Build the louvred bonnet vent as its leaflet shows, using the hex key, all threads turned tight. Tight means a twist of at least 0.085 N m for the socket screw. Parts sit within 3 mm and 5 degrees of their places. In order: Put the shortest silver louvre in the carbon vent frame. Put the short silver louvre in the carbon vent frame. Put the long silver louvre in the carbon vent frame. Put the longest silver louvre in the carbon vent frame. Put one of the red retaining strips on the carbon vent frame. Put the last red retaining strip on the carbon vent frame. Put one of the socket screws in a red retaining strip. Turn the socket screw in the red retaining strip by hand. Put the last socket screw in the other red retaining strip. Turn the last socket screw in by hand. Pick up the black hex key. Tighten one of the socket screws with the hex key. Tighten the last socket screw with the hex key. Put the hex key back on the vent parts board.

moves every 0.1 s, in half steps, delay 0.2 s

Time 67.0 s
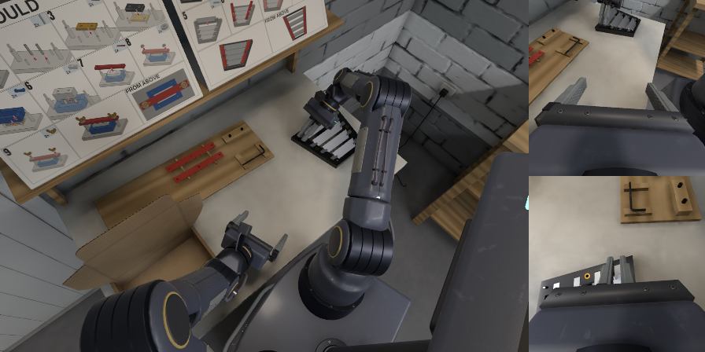C561 R544727411444568453435500576011e578639376 L513704323544554571585500447110e474601253

R499498497
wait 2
R499498496503500503500
R499496496506500506500
R499492496511502512500
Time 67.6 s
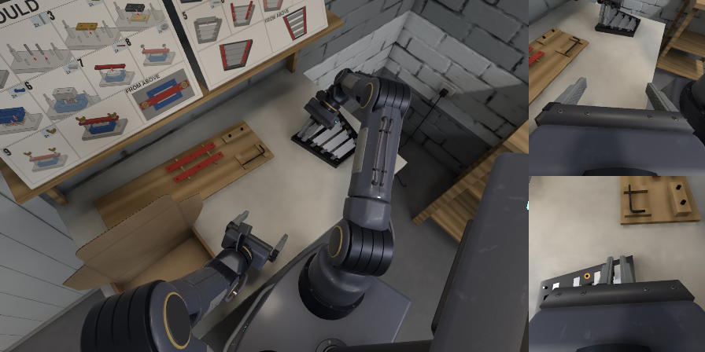C561 R544727411443567452435499576011e579640377 L513704323544554571585500447110e474601253

R499488496516502516500
R499488496517502518500
R497488495515502518500
R499490496512502514500
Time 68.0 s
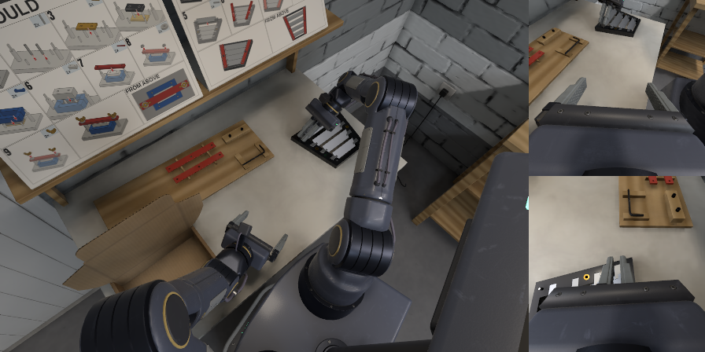C561 R543726410436565459437486576011e583637374 L513704323544554571585500447110e474601253

R501494496510502509500
R501496498
hold
hold
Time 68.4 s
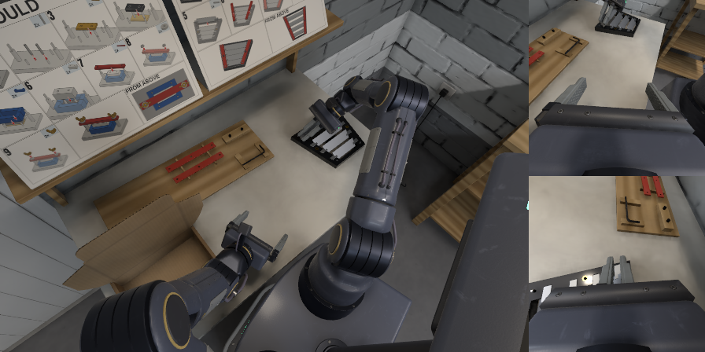C561 R543725410430562465440475576011e586635373 L513704323544554571585500447110e474601253

R503500499
R502502501
R502504501
hold
R505500497
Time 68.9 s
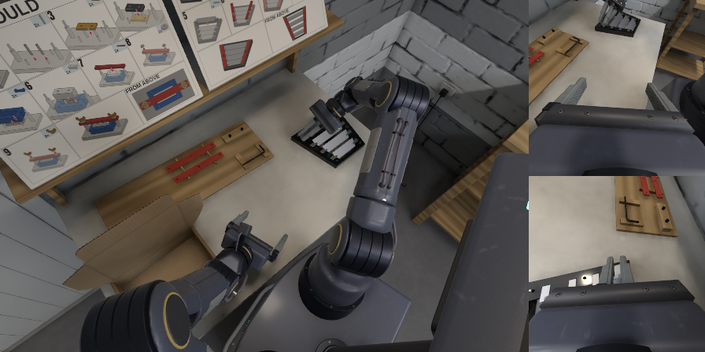C561 R543725411430562465440475576011e586636373 L513704323544554571585500447110e474601253

R507500498
hold
R501502498501500498500
R501502498501500496500
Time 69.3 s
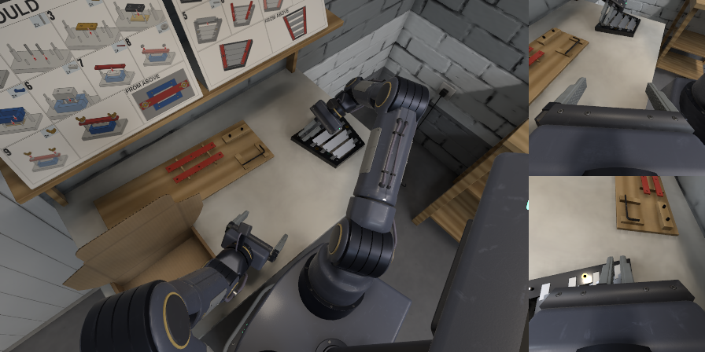C561 R544726411430562465440475575011e586637373 L513704323544554571585500447110e474601253

R501502498501500496500
R501500498494500492500
R501500498484500484500
R500500500475500479500
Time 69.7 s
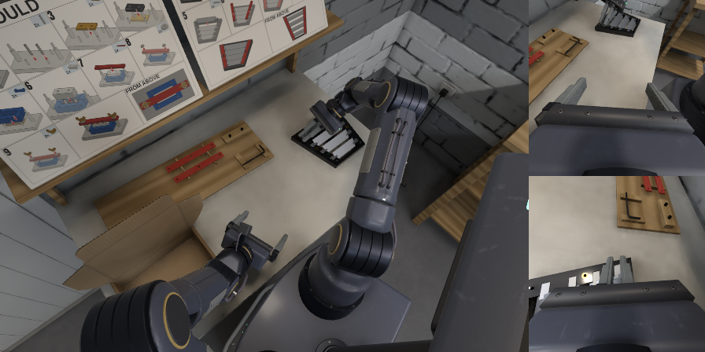C561 R544727411432564464439478576011e585637374 L513704323544554571585500447110e474601253

R498500499473500479500e462524519
R498500499482500490500
R499498497490500499500
R501498498494500504500
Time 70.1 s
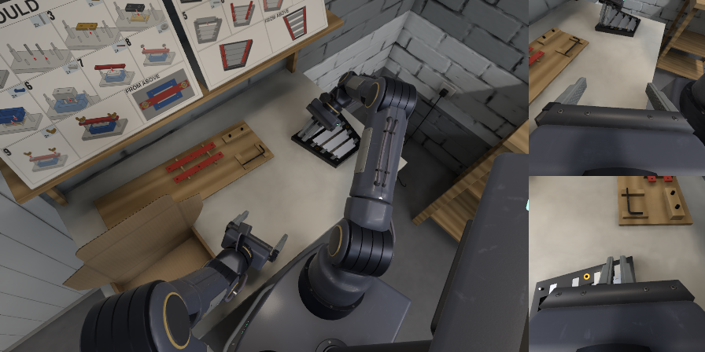C561 R544727411440565454437498578011e579640377 L513705323544554571585500447110e474601253

R501498498496500505500
hold
hold
R499498496503500503500
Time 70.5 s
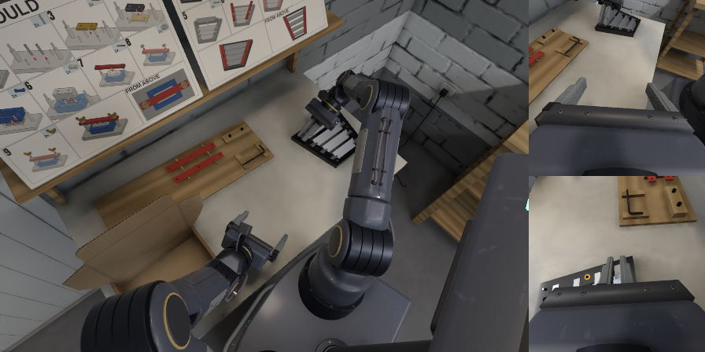C561 R544727411439562451437499578011e579643377 L513704323544554571585500447110e474601253

R499496496506500506500
R499492496511500512500
R499488496514502515500
R499488496518502516500
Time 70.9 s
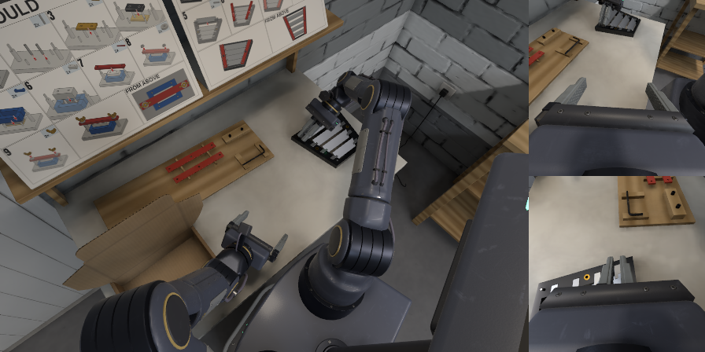C561 R544727411436561454437493578011e581641377 L513704323544554571585500447110e474601253

R501488496518502516500
R501490498513500513500
R499494497508500509500
R499496497
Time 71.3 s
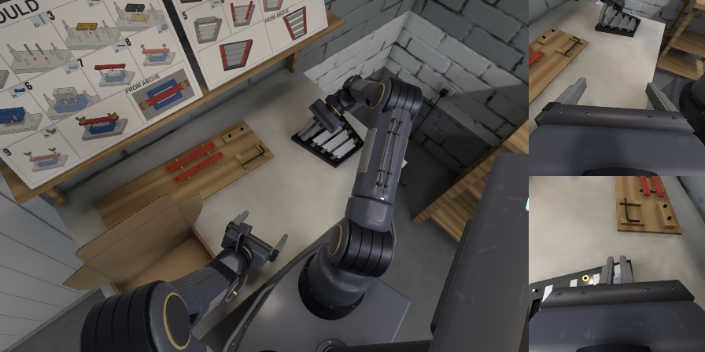C561 R544725411429559461440479577011e585639374 L513704323544554571585500447110e474601253

R501496496
hold
hold
hold
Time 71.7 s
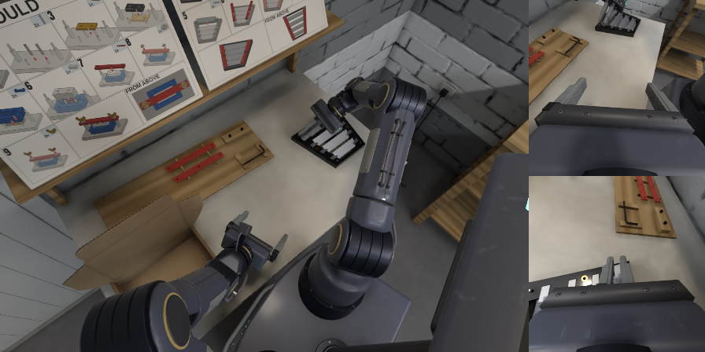C561 R543724411427557462440475576011e586638374 L513704323544554571585500447110e474601253

R502500501
R502502501
R503504499
hold
R503500499502502501500
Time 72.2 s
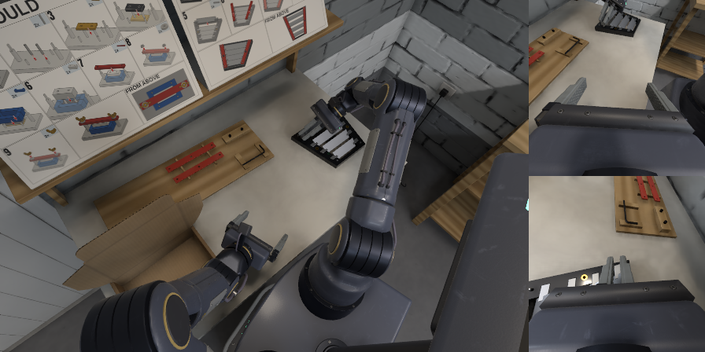C561 R544725411428557462440475576011e586639374 L513704323544554571585500447110e474601253

R504500499
R504500499
R503502499501500498500
R501502498
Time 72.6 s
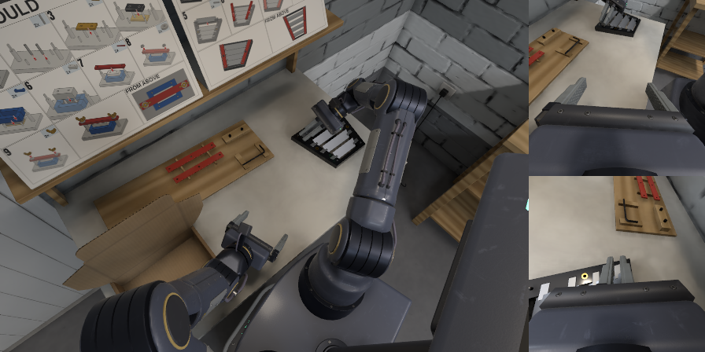C561 R544726411427557463441475577011e587639374 L513704323544554571585500447110e474601253

R501502496501500496500
R501502496492500491500
R501500498483500486500
R498500499475500479500
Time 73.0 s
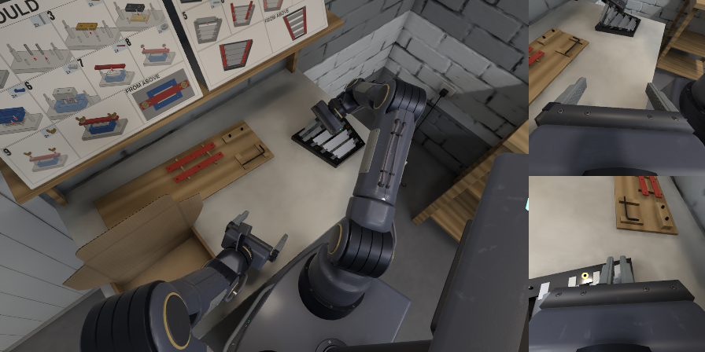C561 R544726411429559462440478577011e586639375 L513704323544554571585500447110e474601253

R498500499473498479500
R498500499480498489500
R501498498492500499500
R501498498496500505500
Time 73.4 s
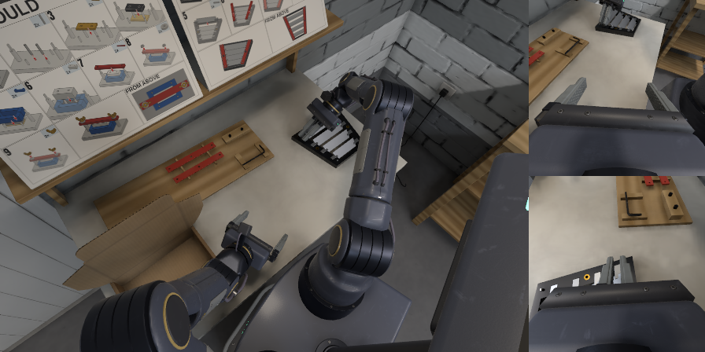C561 R544727412437560451438499578011e580644378 L513704323544554571585500447110e474601253

R501498498496500505500
hold
hold
hold
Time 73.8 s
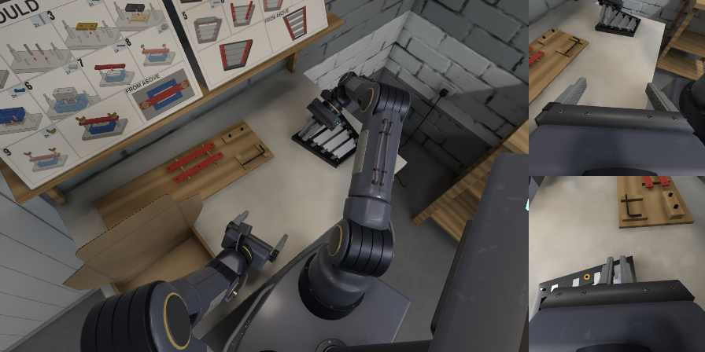C561 R544727412436558450438499578011e581646378 L513704323544554571585500447110e474601253

R499498497499500502509
R497498497
R496498494
hold
R497498495
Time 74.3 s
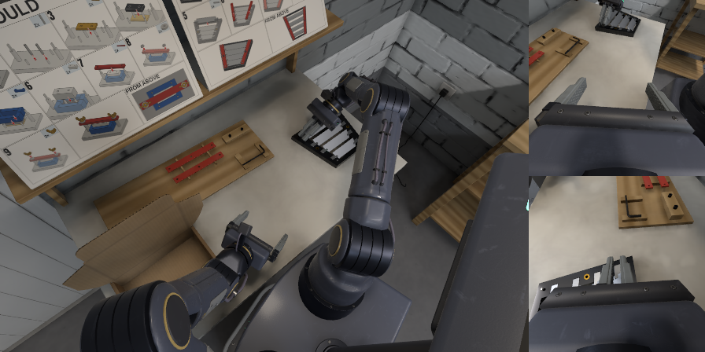C561 R544727412435557450438499579011e581646378 L513704323544554571585500447110e474601253

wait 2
R497498495499500502500
hold
R501498498497502503500
hold
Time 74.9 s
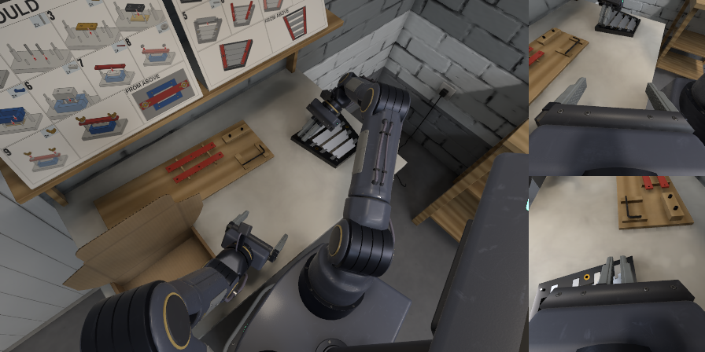C561 R543727411435557449438499578012e581646378 L513704323544554571585500447110e474601253

R501498498500500500500
hold
hold
R501498498500500500490
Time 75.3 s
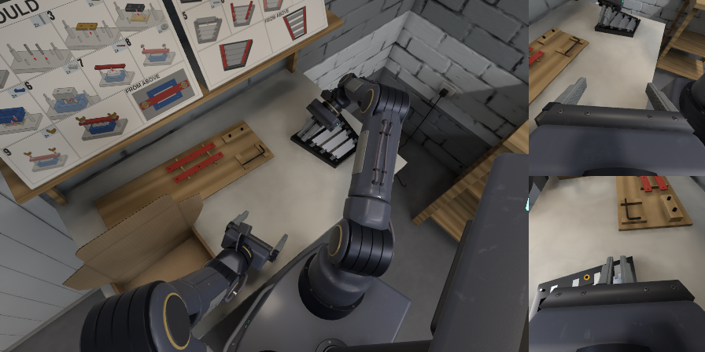C561 R543727411434556449438499579012e581647378 L513704323544554571585500447110e474601253

hold
R501498498503500499500
R501498498503500497500
hold
R499498496
hold
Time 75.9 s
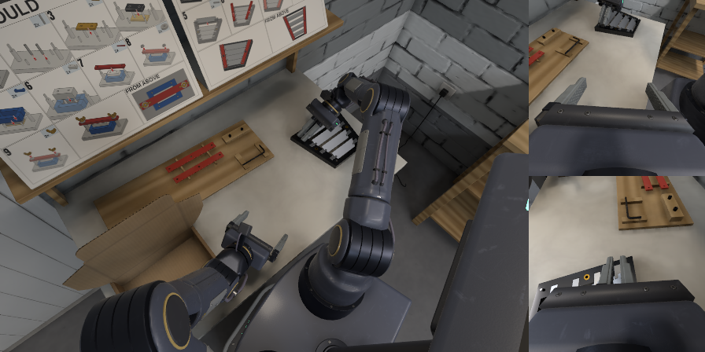C561 R543727411435557450438499579011e581646378 L513704323544554571585500447110e474601253

R497498495
hold
hold
hold
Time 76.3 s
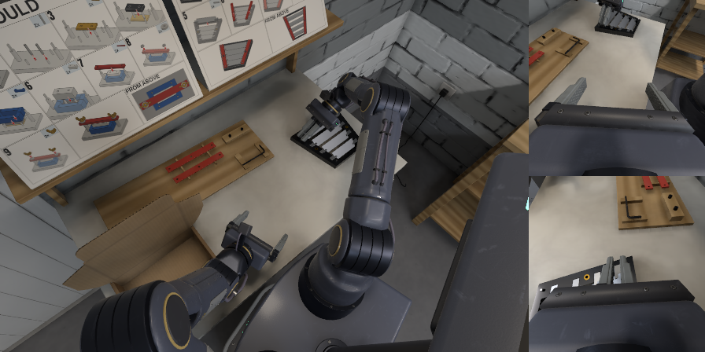C561 R543727411435557450438499579011e581645378 L513704323544554571585500447110e474601253

R499496496503500499500
R499496496503500497500
R499496496506500500500
R499496496511500506500
R498496493515498511500
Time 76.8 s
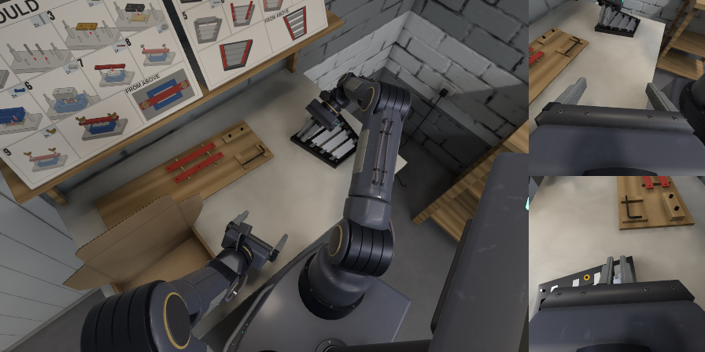C561 R543727411436559450438499579011e581644378 L513704323544554571585500447110e474601253

R498498493519498513500
R500498494519498513500
R498498493515498511500
R499498496508500507500
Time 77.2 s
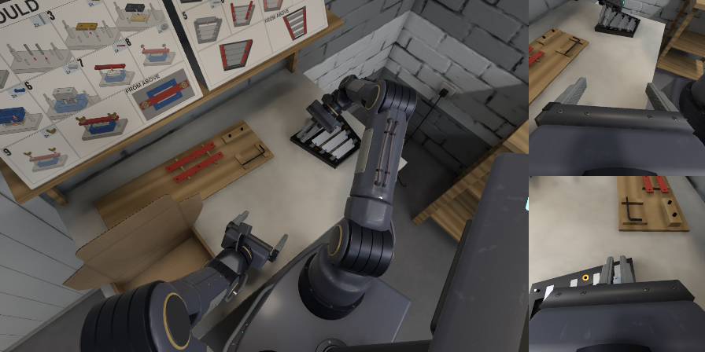C561 R543727410432559457438485577011e584640376 L513704323544554571585500447110e474601253

hold
hold
hold
hold
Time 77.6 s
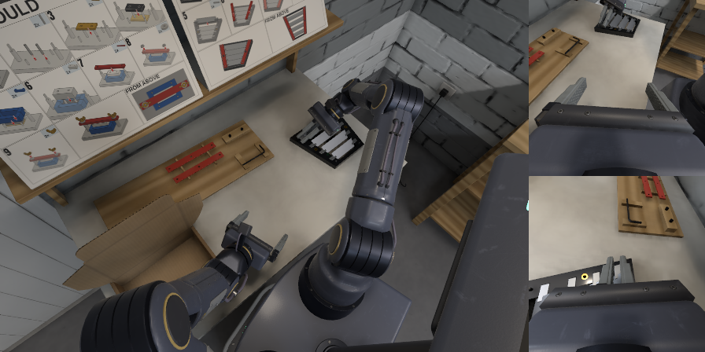C561 R542727410430558459438478576011e585640375 L513704323544554571585500447110e474601253

R499498497499498502500
hold
R501498496499498504500
hold
R501498498497500501500
R501498498497500501500
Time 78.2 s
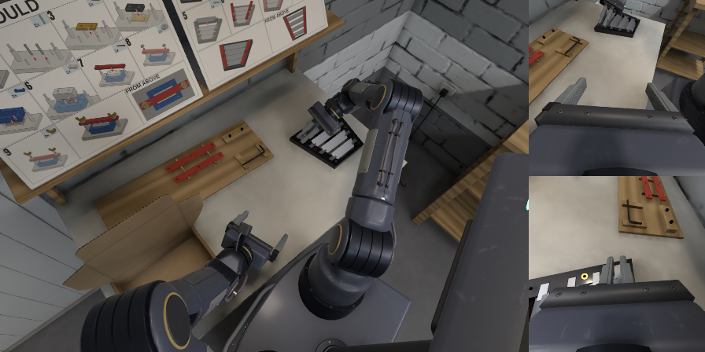C561 R542727409429556458438478575011e585641375 L513704323544554571585500447110e474601253

hold
hold
R499496497497502497500
R499496497493502496500
